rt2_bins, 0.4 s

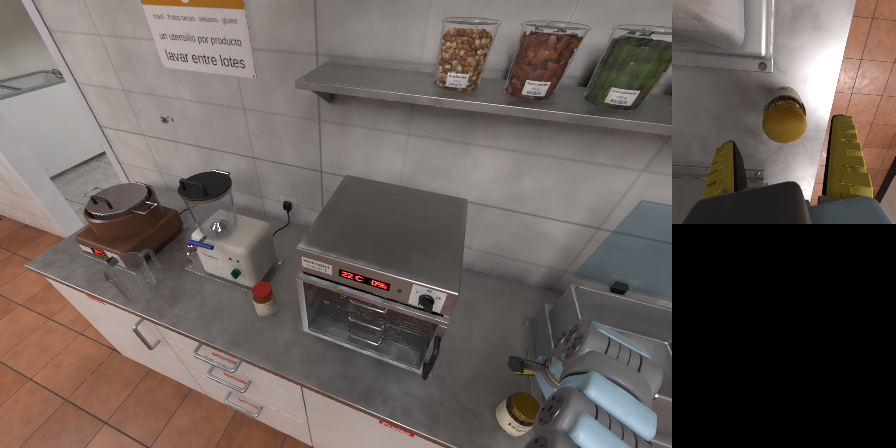R 689 309 145, 0 0 -100, -9 -100 0, 92. Base. Camera 225 84 898, 5 75 -66, 100 -6 0

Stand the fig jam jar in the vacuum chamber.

0 129 129 88 128 127 128 0 128 128 128
